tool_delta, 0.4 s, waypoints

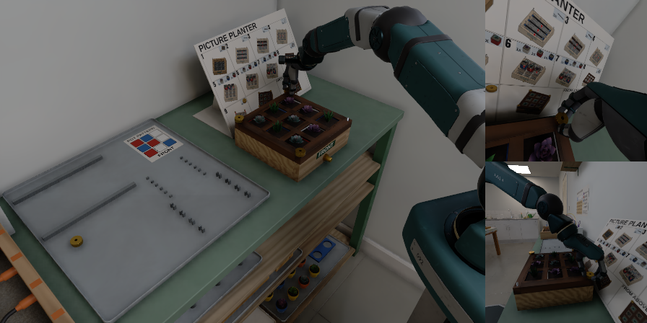R 143 626 1097, -15 99 -1, -6 0 100, 15, tips 8 32 123, 25 63 126, 6 62 124. Base. Camera 730, -1 65 76, 100 1 0

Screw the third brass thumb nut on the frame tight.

R499500498496517521486t516530488i496481493m499486494 B500500500
